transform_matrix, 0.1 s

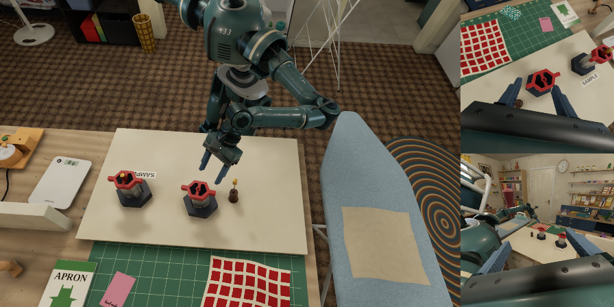R 289 -261 515, 27 96 -12, 94 -24 24, 110. L 495 432 259, 57 6 -82, 9 -100 -1, 60. Base. Camera 716 764 980, -37 -40 -84, -76 65 2
right matrix: -0.201 0.942 0.270 0.289 0.174 -0.236 0.956 -0.261 0.964 0.239 -0.117 0.515; gripper: 0.110
left matrix: 0.815 0.093 0.572 0.495 0.069 -0.996 0.063 0.432 0.575 -0.012 -0.818 0.259; gripper: 0.060
base: 0.000 0.000 0.000

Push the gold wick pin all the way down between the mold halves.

right matrix: -0.201 0.942 0.270 0.288 0.175 -0.237 0.956 -0.261 0.964 0.240 -0.117 0.515
left matrix: 0.817 0.074 0.571 0.451 0.056 -0.997 0.050 0.458 0.573 -0.009 -0.819 0.240; gripper: 0.051
